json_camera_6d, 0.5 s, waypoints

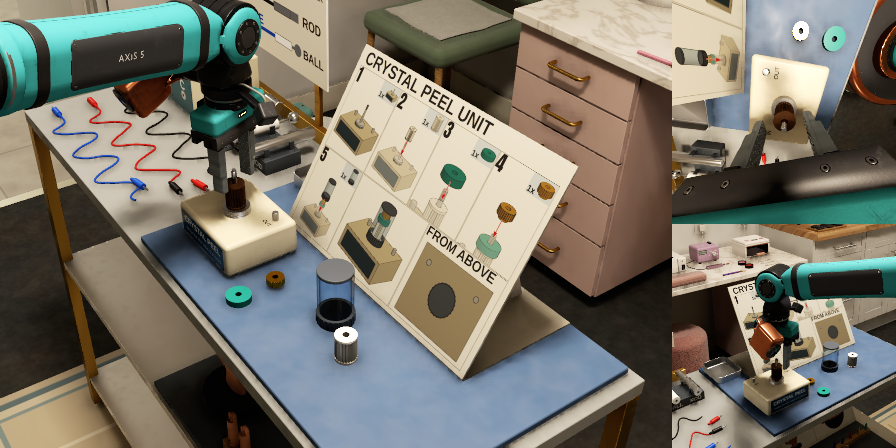R -148 -72 1290, 1 82 58, -55 48 -68, 50. Camera 820, 0 -82 -58
{"arm": {"position": [-0.148, -0.072, 1.290], "rotation": [0.835, 0.314, -0.452, -0.551, 0.485, -0.680], "gripper": 0.050}}

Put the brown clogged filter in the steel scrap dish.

{"arm": {"position": [-0.148, -0.058, 1.300], "rotation": [0.835, 0.314, -0.451, -0.550, 0.485, -0.680], "gripper": 0.050}}
